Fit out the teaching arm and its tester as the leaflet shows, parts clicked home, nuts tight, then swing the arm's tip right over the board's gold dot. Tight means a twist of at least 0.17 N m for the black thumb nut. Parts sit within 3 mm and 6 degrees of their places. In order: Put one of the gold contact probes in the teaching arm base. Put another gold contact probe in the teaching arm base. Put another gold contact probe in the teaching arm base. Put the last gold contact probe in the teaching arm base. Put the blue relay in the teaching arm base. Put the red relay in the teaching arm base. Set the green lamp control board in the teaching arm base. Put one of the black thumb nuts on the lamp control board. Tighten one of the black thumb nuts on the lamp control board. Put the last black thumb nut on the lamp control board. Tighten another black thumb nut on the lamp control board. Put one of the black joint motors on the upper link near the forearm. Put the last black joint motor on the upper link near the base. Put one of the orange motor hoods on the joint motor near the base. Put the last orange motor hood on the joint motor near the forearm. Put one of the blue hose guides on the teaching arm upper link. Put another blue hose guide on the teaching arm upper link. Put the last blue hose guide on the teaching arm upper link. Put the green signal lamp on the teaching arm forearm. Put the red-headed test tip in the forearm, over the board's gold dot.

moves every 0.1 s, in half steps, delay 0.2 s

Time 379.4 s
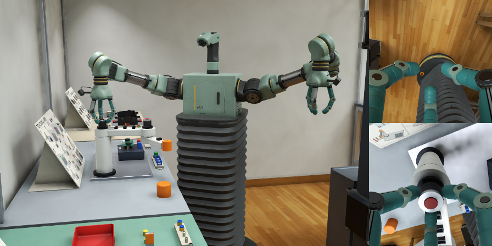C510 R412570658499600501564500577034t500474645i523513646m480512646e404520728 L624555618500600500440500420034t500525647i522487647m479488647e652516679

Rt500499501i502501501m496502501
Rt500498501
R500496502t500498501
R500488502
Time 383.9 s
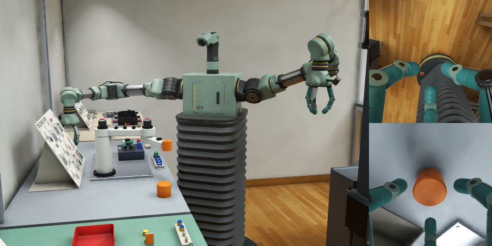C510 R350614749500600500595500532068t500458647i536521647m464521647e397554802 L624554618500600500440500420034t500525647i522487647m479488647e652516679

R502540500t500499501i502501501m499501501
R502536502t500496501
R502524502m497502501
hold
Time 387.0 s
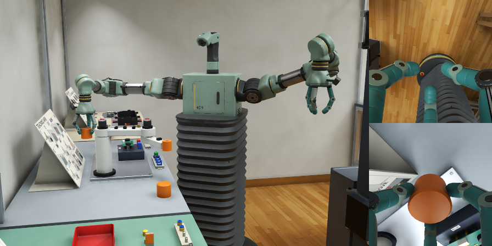C510 R378595729499600500586501550047t500467646i527516646m473515646e396550798 L624554618500600500440500420034t500525647i522487647m479488647e652516679

R595396380500470500500e486416372
R588398375500470500500e496412367
R583400368500470498500
R574404364500470498500
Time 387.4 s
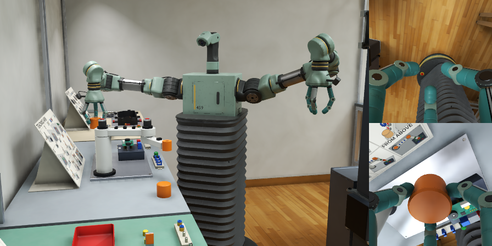C510 R393579711499600500577500564047t500467646i527516646m473515646e392540781 L624554618500600500440500420034t500525647i522487647m479488647e652516679

R569408356500470498500
R560416350498470500500
R552424343498470500500
R541444345498470500500
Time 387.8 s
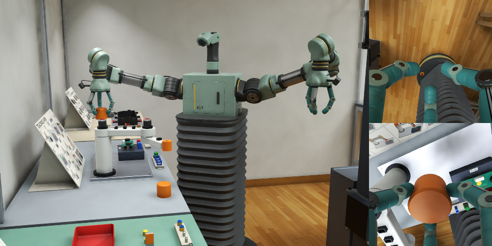C510 R405564689500600501566499575047t500467646i527516646m473515646e394525759 L624555618500600500440500420034t500525647i522487647m479488647e652516679

R530468357498474500500
R518496393498480500500
R507516432498488500500
R501520469
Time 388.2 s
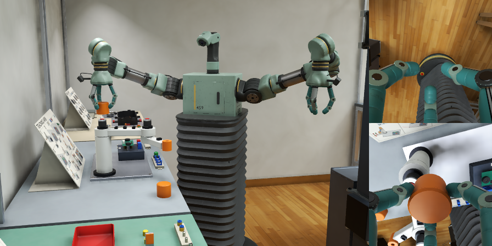C510 R411556665500600501553499585047t500467646i527516646m473515646e403515735 L624555618500600500440500420034t500525647i522487647m479488647e652516679

hold
R498504500
hold
hold
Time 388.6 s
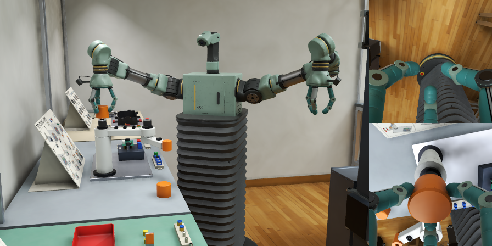C510 R412558659500600500550500587047t500467646i527516646m473515646e407516727 L624555618500600500440500420034t500525647i522487647m479488647e652516679

hold
hold
hold
R497500505
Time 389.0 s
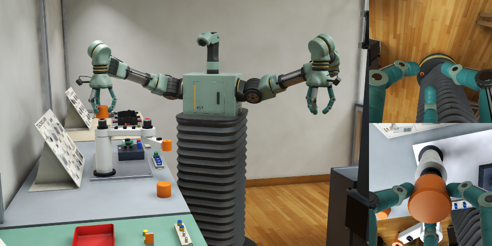C510 R412558658500600500550500587047t500467646i527516646m473515646e407516727 L624555618500600500440500420034t500525647i522487647m479488647e652516679

hold
hold
R499498504
hold
hold
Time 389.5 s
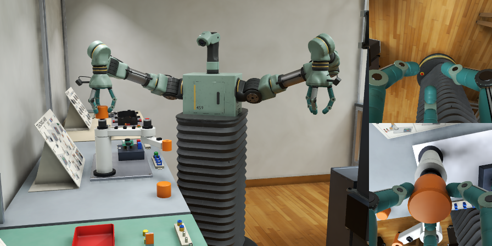C510 R411559659500600500550500587047t500467646i527516646m473515646e406516727 L624555618500600500440500420034t500525647i522487647m479488647e652516679

R501504506498500502500i475483487m526486488
R503514506
R503534506
R501548504498500502500
R501548504
R498540502
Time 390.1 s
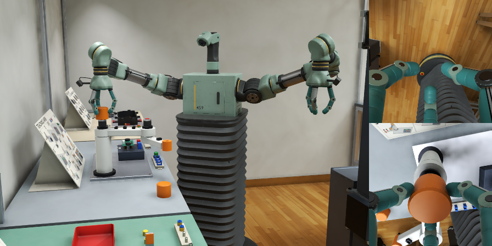C510 R412561659499600499550501587047t500467646i527515646m474515646e405517728 L624555618500600500440500420034t500525647i522487647m479488647e652516679

R498526502
R501518504
R501510504
hold
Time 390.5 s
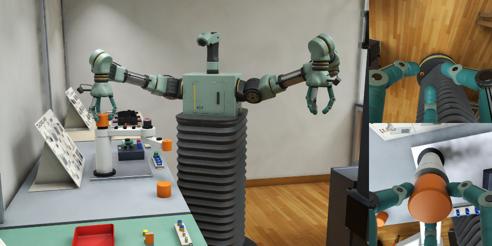C510 R411568659498600499550502587047t500467646i527515646m474515646e404522729 L624555618500600500440500420034t500525647i522487647m479488647e652516679

hold
Rt500522491m524485488
hold
hold
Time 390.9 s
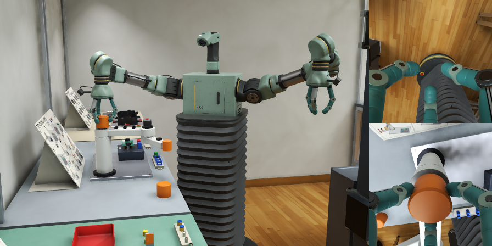C510 R412569659498600499550502587047t500467646i527515646m474515646e403523729 L624555618500600500440500420034t500525647i522487647m479488647e652516679

R500506502
R500514502
R501522504
R499526504
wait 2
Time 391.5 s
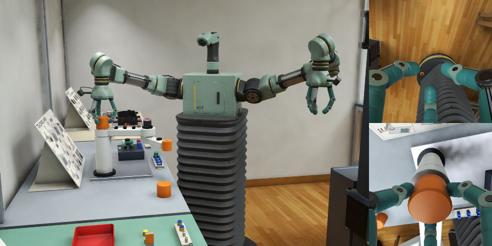C510 R412570659498600498550502587047t500467646i527515646m474515646e403523729 L624555618500600500440500420034t500525647i522487647m479488647e652516679

R498514502t500522492i473486487m525486488
R498506502
R498500502
R498494502
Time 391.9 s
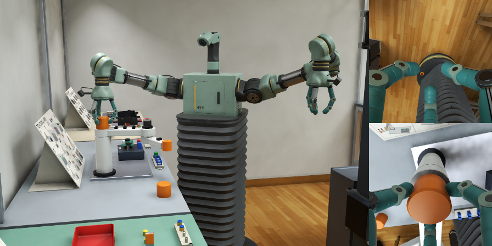C510 R412571659498600498550503587047t500467646i527514646m474514645e403524729 L625555618499600500440500420034t500525647i522487647m479488647e652516679

R499492504
hold
hold
R499494504500500500500
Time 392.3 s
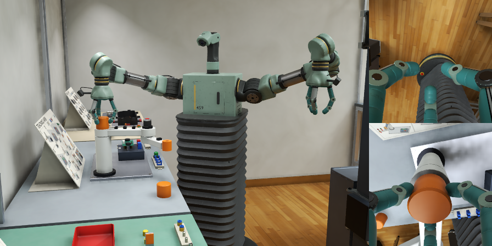C510 R412570659498600499550502587047t500467646i527515646m474515646e403523729 L624555618500600500440500420034t500525647i522487647m479488647e652516679

Rm526485487
hold
Rt500516495i480488491m521489491
Rt500506499i493496498m507496498
Rt500499500i501500500m499500500
Rt500498500i502501500m498501500
R500498502t500497500i502502500m498501500
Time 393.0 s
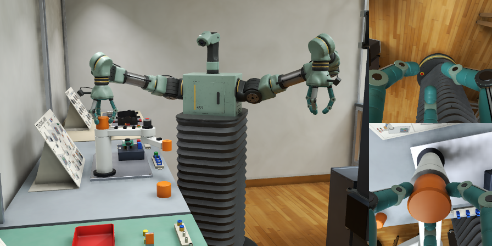C510 R412570659498600499549502587049t500466646i528515646m473515646e403523729 L624555618500600500440500420034t500525647i522487647m479488647e652516679

Rt500497500i503502500m498502500
hold
Rt500499500i503502500m497502500
Rm497502500
Ri502501500
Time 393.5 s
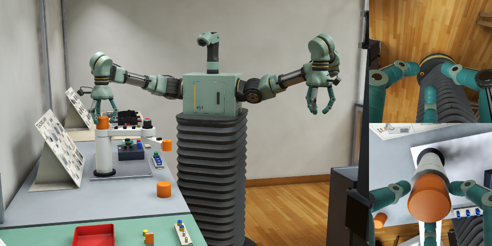C510 R412570659498600499550502587057t500462646i531518646m469517646e403523729 L624555618500600500440500420034t500525647i522487647m479488647e652516679

R499498504t500499500
Rm499501500
hold
R501488504
R500476502
R500456502
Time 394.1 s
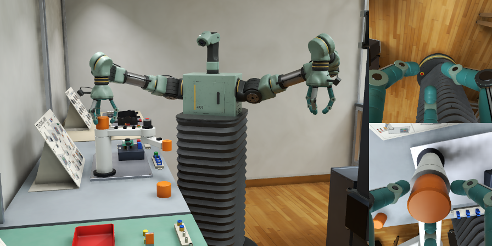C510 R412570659498600499550502587061t500461646i533519646m466519647e403523729 L624555618500600500440500420034t500525647i522487647m479488647e652516679

R499442504
R491444518500504500500
R477454534500508500500
R454464565500518498500
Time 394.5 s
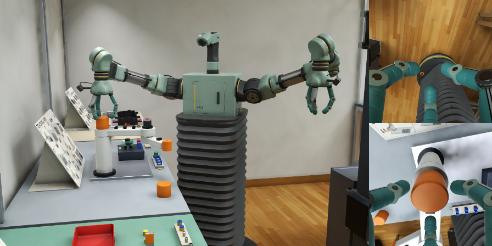C510 R412564659498600499550502587061t500461646i533519646m466519646e404520728 L624555618500600500440500420034t500525647i522487647m479488647e652516679

R434466590500526498500
R418468613500532498500
R410470627500534498500
R407472633502536498500
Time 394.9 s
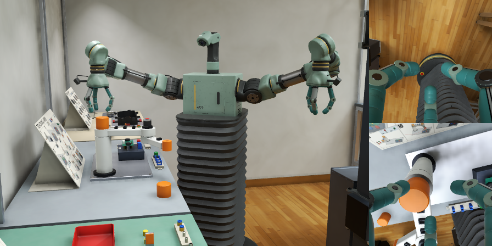C510 R405558668499600499558502582061t500461646i533519646m466519646e402517736 L624555618500600500440500420034t500525647i522487647m479488647e652516679

R407476633502538498500
R410484627502536498500
R418490615502534500500
R436500592502526500500
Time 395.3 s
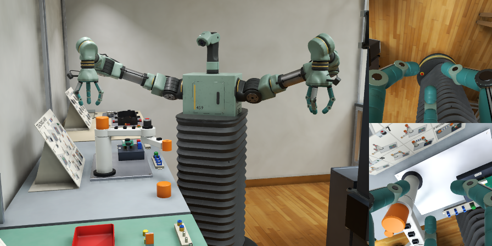C510 R390554689500600499573501569062t500461646i533519646m466519646e397517754 L624554618500600500440500420034t500525647i522487647m479488647e652516679

R456506564502518500500
R476508537
hold
hold
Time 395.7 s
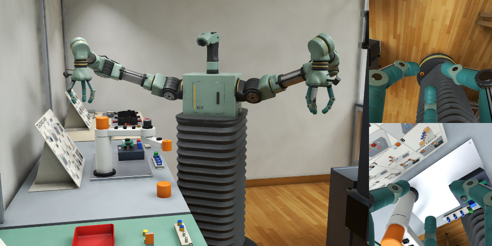C510 R380554702500600500582500558062t500461646i533519646m466519646e395520766 L624554618500600500440500420034t500525647i522487647m479488647e652516679

hold
hold
hold
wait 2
R502496502
